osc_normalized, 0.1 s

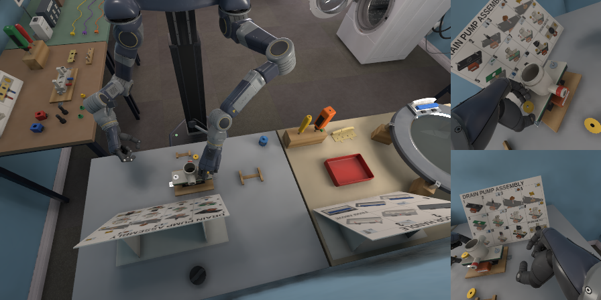R 487 -258 151, 28 68 -68, 93 -38 0, 16, tips 18 25 106, 17 69 108, 6 43 74, -10 40 66, -21 39 60. L 581 0 86, 0 0 -100, -85 52 0, 32, tips 16 -23 124, 25 -71 126, 7 -70 125, -10 -42 57, -22 -41 52. Base. Camera 939 -21 863, -49 13 -86, 21 98 3

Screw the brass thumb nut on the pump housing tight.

[0.000, 0.000, 0.000, 0.000, 0.000, 0.000, 0.66, 0.000, 0.000, 0.000, 0.000, 0.000, 0.000, 0.000, 0.000, 0.000, 0.000, 0.000, 0.000, 0.000, 0.000, 0.000, 0.000, 0.000, 0.000, 0.000, 0.000, 0.000, 0.24, 0.000, 0.000, 0.000, -0.006, 0.005, 0.000, 0.000, 0.000, 0.000, 0.000, 0.000, -0.011, 0.007, 0.007, 0.000, 0.000, 0.000, 0.000]
